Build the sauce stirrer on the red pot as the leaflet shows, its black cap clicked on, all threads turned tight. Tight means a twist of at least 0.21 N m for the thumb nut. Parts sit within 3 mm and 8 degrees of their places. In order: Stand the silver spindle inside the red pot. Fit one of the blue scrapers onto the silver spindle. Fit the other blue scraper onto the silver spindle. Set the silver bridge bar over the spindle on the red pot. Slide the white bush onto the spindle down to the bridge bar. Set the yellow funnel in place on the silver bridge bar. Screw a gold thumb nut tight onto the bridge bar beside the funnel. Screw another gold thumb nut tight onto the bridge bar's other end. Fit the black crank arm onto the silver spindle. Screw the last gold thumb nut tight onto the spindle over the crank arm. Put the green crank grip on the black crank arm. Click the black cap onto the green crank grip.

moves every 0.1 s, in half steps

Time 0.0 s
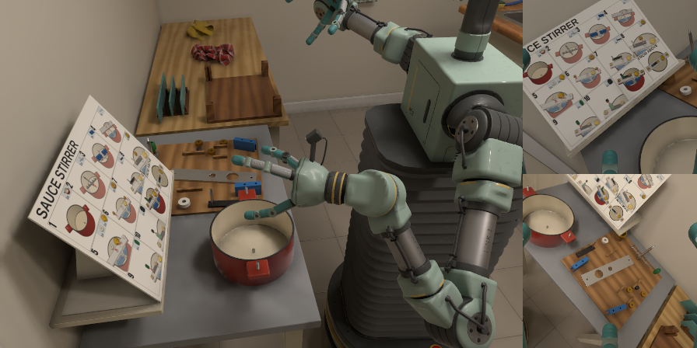C538 R531578508430550449443504582142t500418647i571541647m429541647e558590592 L493616398407507535535493594142t500582647i571459647m429459647e586662345

R502498500t500501500i499500500m501500500 L502498500
R502496500t500509500i492496500m508496500
R502492500t500512500i490494500m510494500
R504490502t500511500i491494500m509494500
Rt500508499i491495499m509495499
Rt500506500i491495500m509495500
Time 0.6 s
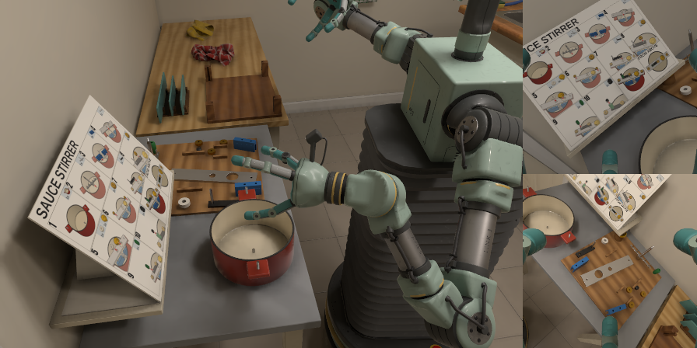C538 R531577508430550449443504582119t500432647i559534647m441534647e558589591 L493616398407507535535493593142t500582647i571459647m429459647e586662345

Rt500505500i491495500m509495500
Rt500506500i490494500m510494500
R502498500t500507500i490494500m510494500
Rt500508500i490494500m510494500
Rt500508500i490494500m510494500
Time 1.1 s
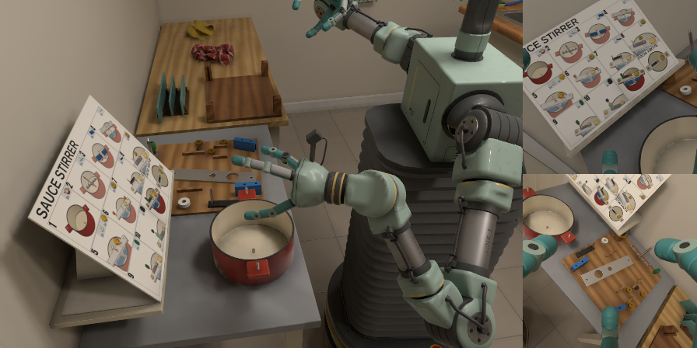C538 R531577508430550449443504582090t500442647i544525647m456525647e558589591 L493616398407507535535493593142t500582647i571459647m429459647e586662345

R504496500t500508500i490494500m510494500
Rt500508500i490494500m510494500
Rt500508500i489494500m511494500
Rt500511500i489494500m511494500
Rt500512500i489494500m511494500
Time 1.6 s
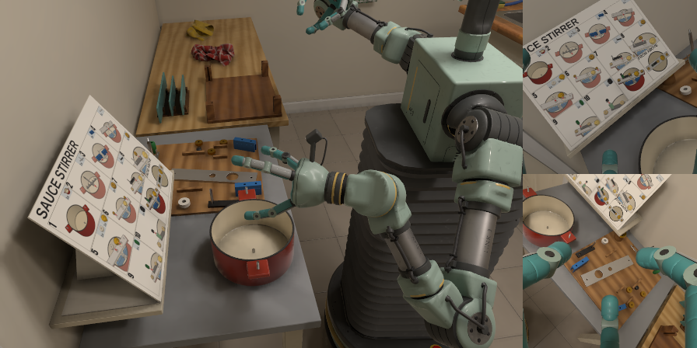C538 R531577508430550449443504582058t500455647i529517647m471517647e558589591 L493616398407507535535493593142t500582647i571459647m429459647e586662345

Rt500512500i495497500m505497500
Rt500512500i495497500m505497500
Rt500512500i496498500m504498500
Rt500503499i494496498m506496498
Rt500501500i498499500m502499500
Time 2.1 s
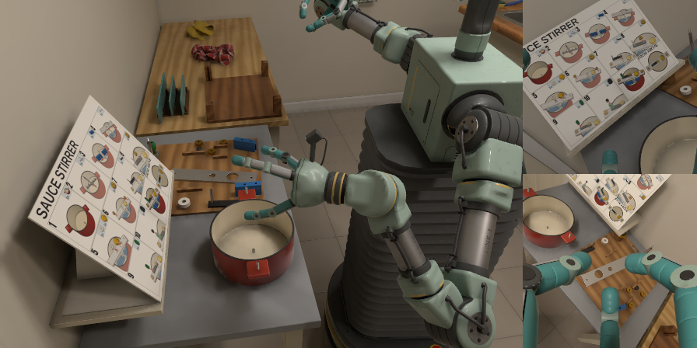C538 R531576508430550449443504582035t500472647i521512647m479512647e558589591 L493616398407507535535493593142t500582647i571459647m429459647e586662345

R504492500t500503499i497498499m503498499 L502492502
R504480500t500513496i488493494m512493494e498486500 L502480502e498484502
R502462500t500503500i501501500m499501500e498468500 L504462500e498466502
R502444500t500501500i498499499m502499499e500452500 L504442500e496448500
R504436502t500497502i507504503m493504503e500444498 L504434500e492440497
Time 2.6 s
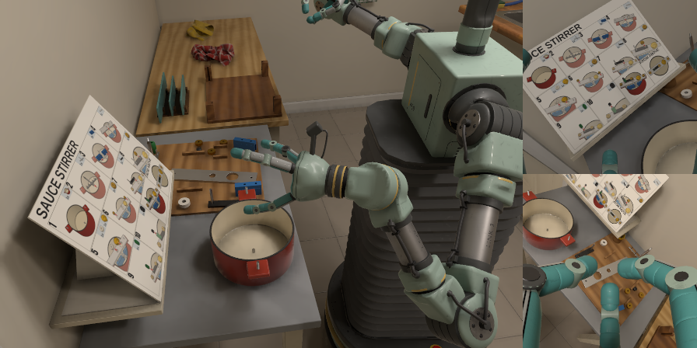C538 R531571508430550449443504582023t500478645i515509645m484509645e558584591 L493611398407507535535493594142t500582647i571459647m429459647e586657345

R504438502e500446498 L502438502e492442499
R502444500e498450500 L502444502e496448500
R502450500e498454500 L502450500e500452504
R502460500e498462502 L502460500e507460508
L502474500e507476508
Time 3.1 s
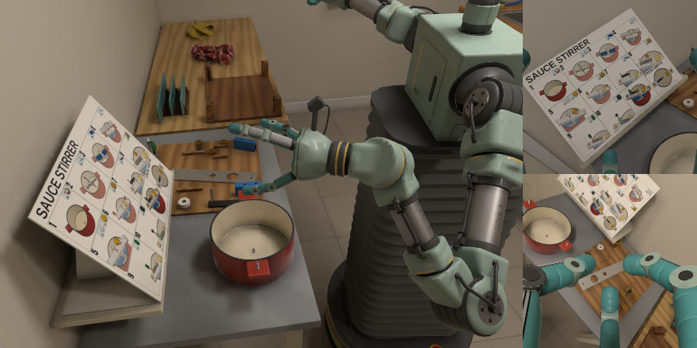C538 R531559508430550449443504582029t500477646i519511646m481511646e558572591 L493599398407507535535493593142t500582647i571459647m429459647e585645345

hold
hold
hold
hold
hold
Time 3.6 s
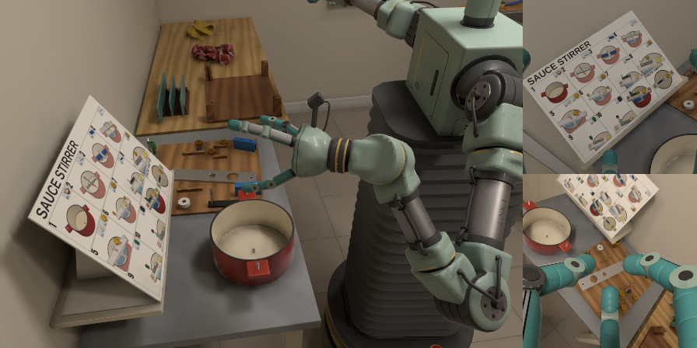C538 R531558508430550449443504582029t500477646i519511646m481511646e558571591 L493598398407507535535493593142t500582647i571459647m429459647e586644346

hold
R498500506498504498500
R485508521496514494500
R465524544489528489500
R445542574483546481500e543532537
R433564603478562475500e559542550
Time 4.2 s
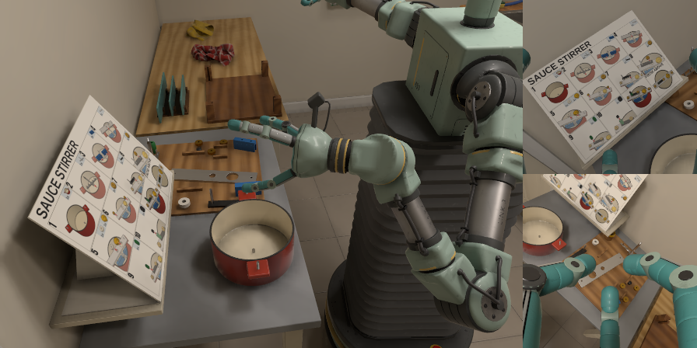C538 R526562514426552457456512589029t500477646i519511646m481511646e561574595 L493598398407507535535493593142t500582647i571459647m429459647e586644346

R429582633474576474500e578544555
R436600661474588474500e592546558
R450616682474596474500e606546559
R473626698476602475500e616538553
R499630702481602479500e619530544 L504498500
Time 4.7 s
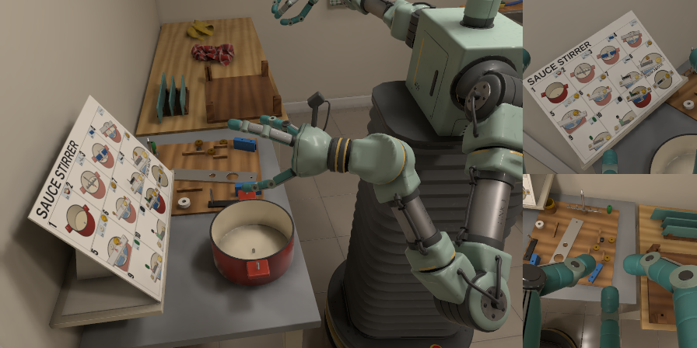C538 R512585550422563496522533592029t500477646i519511646m481511646e582583607 L493598398407507535535493593142t500582647i571459647m429459647e586644345

R525624701485598485500e617524534
R546614685491590489500e610518525
R559598665495580492500e599508518
R563578634500566494500
R555556601502550496500
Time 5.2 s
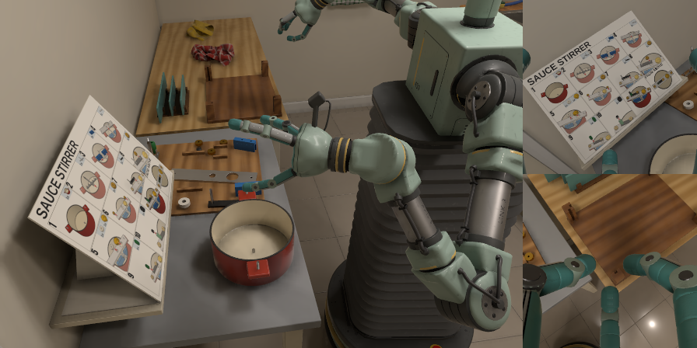C538 R521610590440571537575535556029t500477646i519511646m481511646e607587613 L494598398407507535535493593142t500582647i571459647m429459647e586644345

R540534564502532498500
R522516533502518498500
R511504511
hold
hold
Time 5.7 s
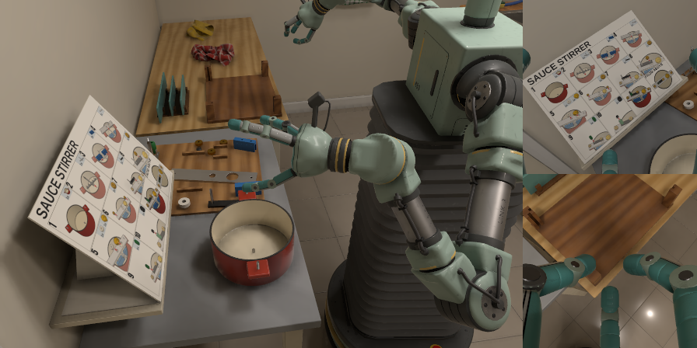C538 R526615599447571546583533544029t500477646i519511646m481511646e612586614 L493598398407507535535493593142t500582647i571459647m429459647e586644346

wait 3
R502496498
hold
hold
R502496498 B501500502
B503498509
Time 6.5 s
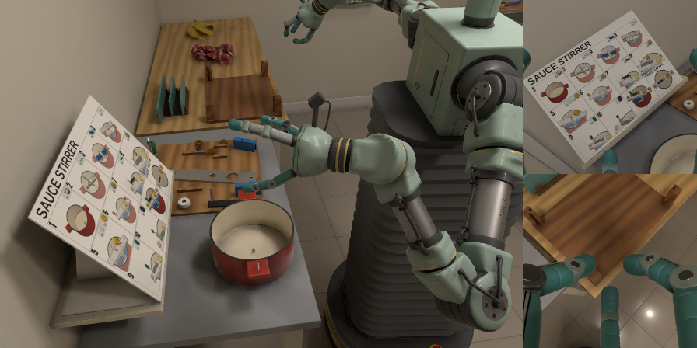C538 R526615599447571546583533545029t500477646i519511646m481511646e612586613 L494598398407507535535493594142t500582647i571459647m429459647e586644345

B506496520
R500498500 B510495532
B514493544
B517491554
B520490563
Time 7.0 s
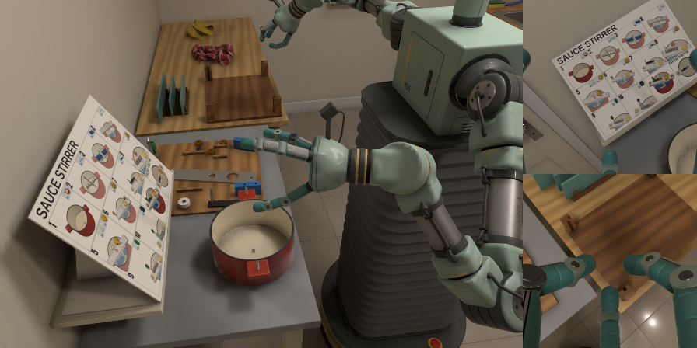C538 R504614588441571539577533555029t500477646i519511646m481511646e587586614 L498598385403507523522493597142t500582647i571459647m429459647e596644345

B523489570
B525488576
B525488580
B526488581
B526488580
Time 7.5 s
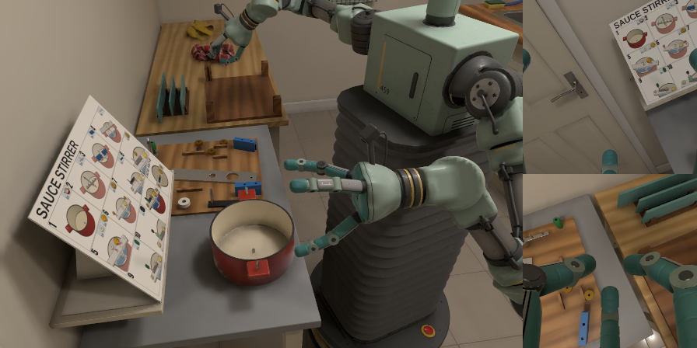C538 R459615552433571520557533575029t500477646i519511646m481511646e536586603 L514598357401507493492493599142t500582647i571459647m429459647e618644347

B525488578
B523489574
B521489567
B519490559
B516492549
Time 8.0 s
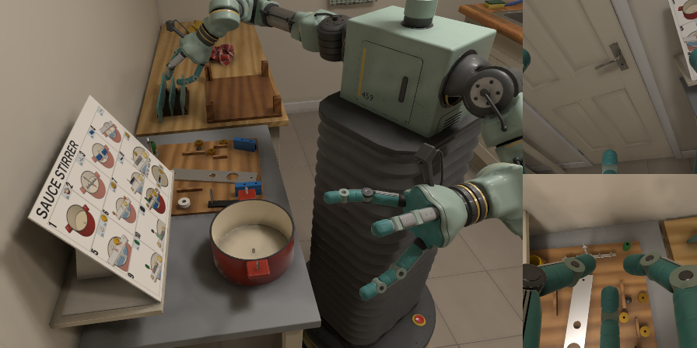C538 R431615514430571503537533587029t500477646i519511646m481511646e492586582 L533598338405507468468493594142t500582647i571459647m429459647e637644355

B512494539
B508496527
B505498515
hold
hold
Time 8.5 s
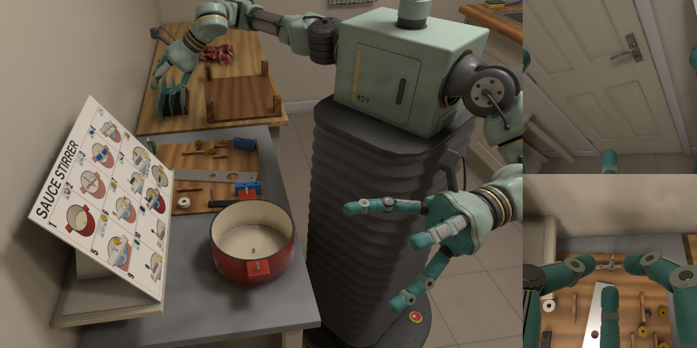C538 R426614502430571498530533589029t500477646i519511646m481511646e479586572 L539598333408507462461493592142t500582647i571459647m429459647e643644358

hold
hold
hold
R486498501499500492500
R468498504501500484500
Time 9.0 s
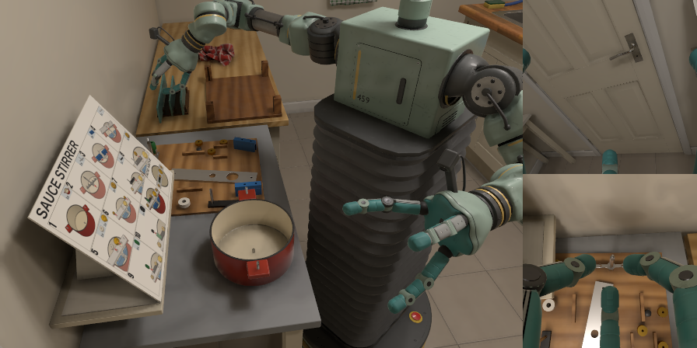C538 R425615502431573498531532589029t500477646i519511646m481511646e479586571 L539598333408507462462493592142t500582647i571459647m429459647e643644358

R448502505500500474500
R438514506502500466500
R442536506501500460500
R454558505501500458500
R464574504501500458500
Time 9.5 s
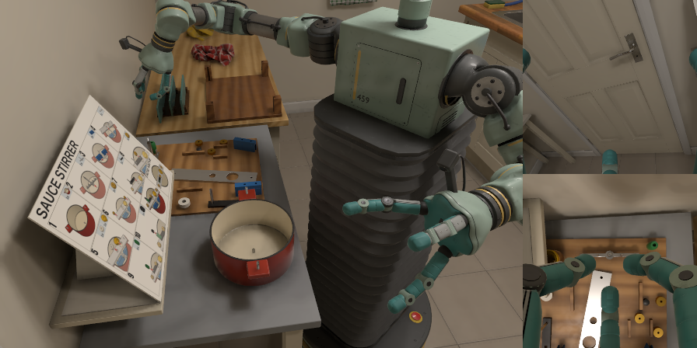C538 R414621503451587499538523590029t500477646i519511646m481511646e473588565 L539598333408507462462493592142t500582647i571459647m429459647e643644358

R470580504501500460500
R472582504501500460500
R472584502501500460500
R472584502501500458500
R474582502501500460500
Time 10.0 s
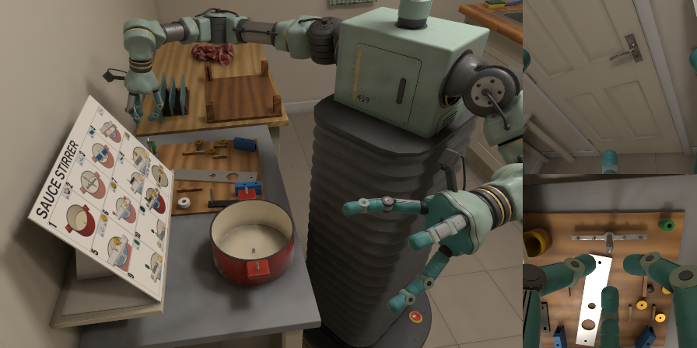C538 R408640504482598499543509590029t500477646i519511646m481511646e466593555 L539598334408507462462493592142t500582647i571459647m429459647e643644358

R482570501502500466500
R492552501500500474500
R498528502
R502510502500500494500
hold
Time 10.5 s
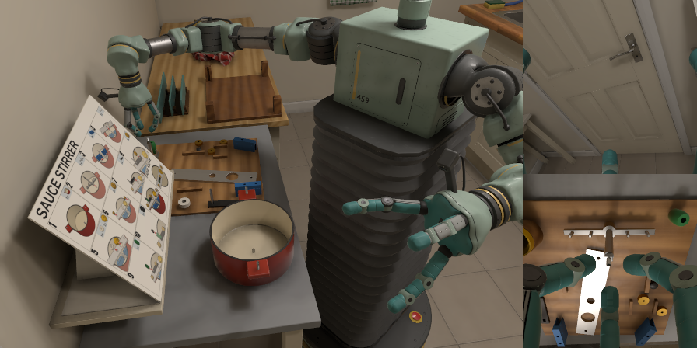C538 R405651504500600500544500590029t500477646i519511646m481511646e462597547 L539598334408507462462493592142t500582647i571459647m429459647e643644358

hold
hold
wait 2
R504506500
R506518500
R508536499500498500500
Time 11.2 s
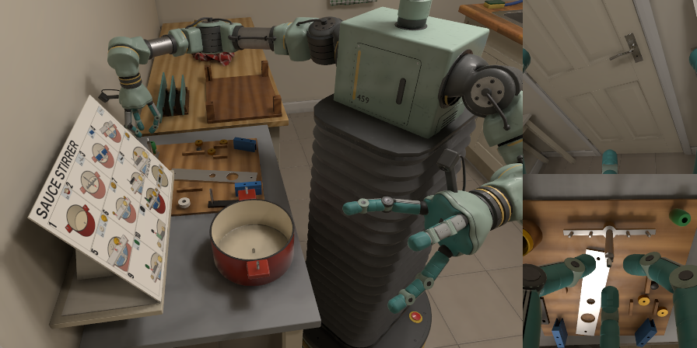C538 R406652504500600500544500590029t500477646i519511646m481511646e462597547 L539598334408507462462493592142t500582647i571459647m429459647e643644358

R508546499500498502500
R508554497
R506556500
R504554500
R502550500
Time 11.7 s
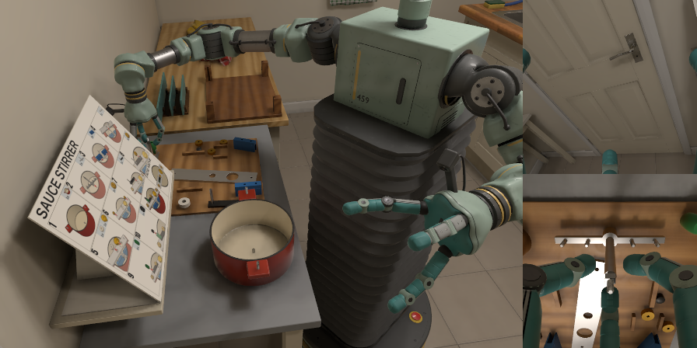C538 R407664504500600500543500590029t500477646i519511646m481511646e462602547 L539598334408507462462493592142t500582647i571459647m429459647e643644358

R502540500
R504530500
R504516502
hold
hold
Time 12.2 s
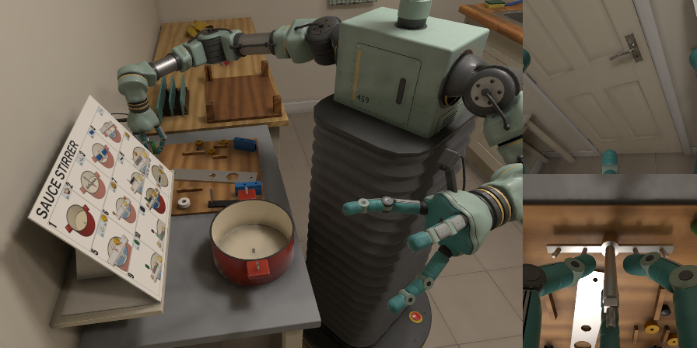C538 R407671504500600500543500590029t500477646i519511646m481511646e462604547 L539598334408507462462493592142t500582647i571459647m429459647e643644358

hold
Rt500503500i497498500m503498500
Rt500504500i496498500m504498500
Rt500504500i496498500m504498500
Rt500504500i496498500m504498500
Rt500504500i496498500m504498500
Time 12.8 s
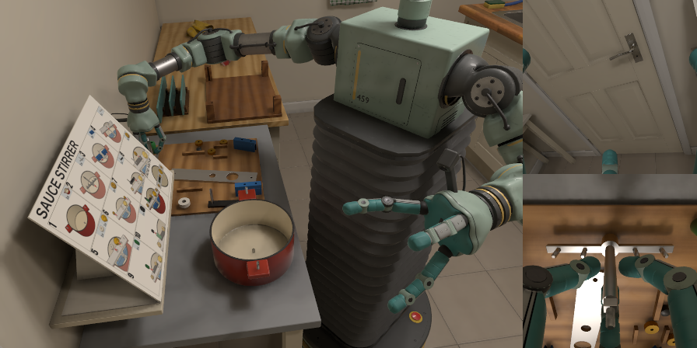C538 R407671504500600500543500590019t500482646i515509646m485509646e462604547 L539598334408507462462493592142t500582647i571459647m429459647e643644358

Rt500504500i496498500m504498500
Rt500504500i496497500m504497500
Rt500504500i496497500m504497500
Rt500504500i496497500m504497500
Rt500504500i499500500m500500499
Rt500504498i493496496m507496496
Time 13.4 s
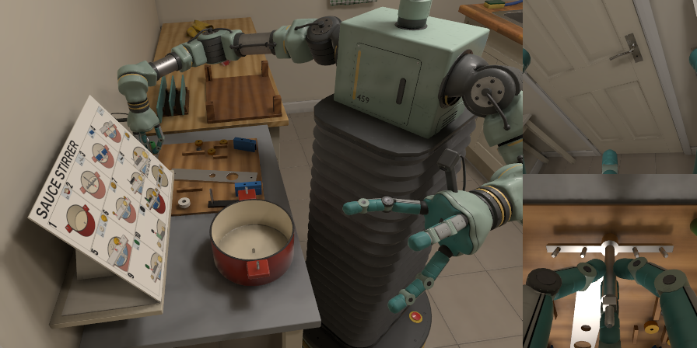C538 R407671504500600500543500590009t500488647i511506647m489506647e462604547 L539598334408507462462493592142t500582647i571459647m429459647e643644358

Rt500512493i483490488m518490488
Rt500519487i474484479m527484479
R502496500t500521486i473484478m528484478
R502492500t500520487i473485479m527485479
R502476500
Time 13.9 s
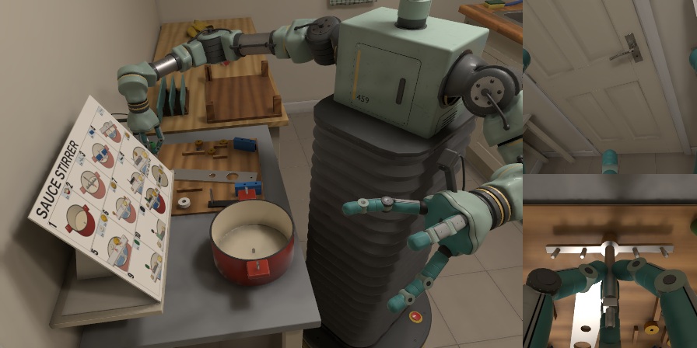C538 R407671504500600500543500590005t500489645i509505646m491506646e462604547 L539598334408507462462493592142t500582647i571459647m429459647e643644358

R502458500
R502444500
R504438500
R504438500
R504438500
